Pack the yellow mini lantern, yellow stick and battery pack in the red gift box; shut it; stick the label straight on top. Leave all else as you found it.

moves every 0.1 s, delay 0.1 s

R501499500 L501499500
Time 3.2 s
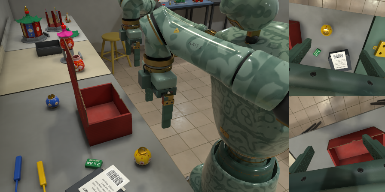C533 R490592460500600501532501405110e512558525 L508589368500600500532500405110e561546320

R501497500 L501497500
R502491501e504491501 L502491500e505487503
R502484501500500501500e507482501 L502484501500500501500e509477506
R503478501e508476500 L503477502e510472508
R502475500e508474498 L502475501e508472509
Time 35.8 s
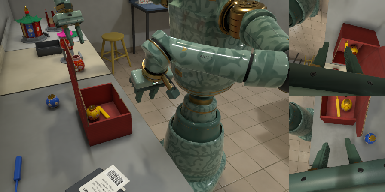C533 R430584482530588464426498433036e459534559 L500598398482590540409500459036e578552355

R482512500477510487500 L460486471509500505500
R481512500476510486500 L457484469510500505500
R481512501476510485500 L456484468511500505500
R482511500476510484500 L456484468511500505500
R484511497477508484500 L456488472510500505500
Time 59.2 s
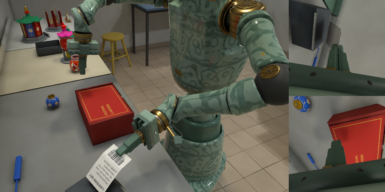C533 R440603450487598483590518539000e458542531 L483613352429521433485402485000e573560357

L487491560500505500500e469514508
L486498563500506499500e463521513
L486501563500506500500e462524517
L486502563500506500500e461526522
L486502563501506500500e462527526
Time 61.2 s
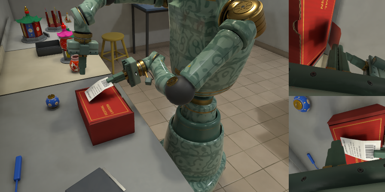C533 R439603450487598483590518539000e458542531 L463610445412521458481402492000e528590398

R509517484500499500500 L502519502
R513524478500498500500 L505520503
R514527476 L505517503e501504503
R513528478500499500500 L504513502
R508526486 L502507500
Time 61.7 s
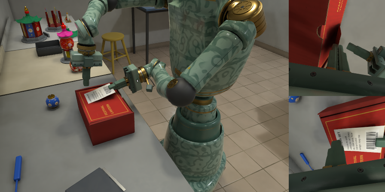C533 R444613441488598483590518540000e460548522 L464619446411521459481402491000e529593400

R504523494 L501503500
R502517499
R501512501
R500507501
hold
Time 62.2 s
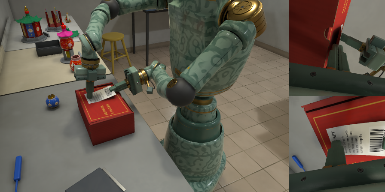C533 R447623437488598483590518541000e462555517 L465621446411521459481402491000e529593400

hold
R500506501 L500496500501500500514
R500505501 L499493500
hold
L501498500
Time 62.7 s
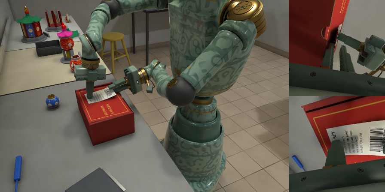C533 R447623437488598483589518541000e462555517 L464620446411521459481402491014e529593400

L508497503
R500503500 L516494503
R502496501e499494501 L522485489
R506490503e497489504 L525477471e518492467
R518491508 L524471456e521479455
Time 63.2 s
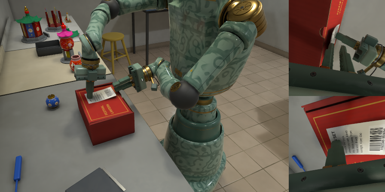C533 R447623437488598483589518541000e462554517 L470617445411521459481402491014e533595397

R528498513500499500500 L521469449499500500536e525470450
R521508510 L519469448e528464450
R508514504 L517472451e529461456
R501510501 L513479463e524468468
L508487476
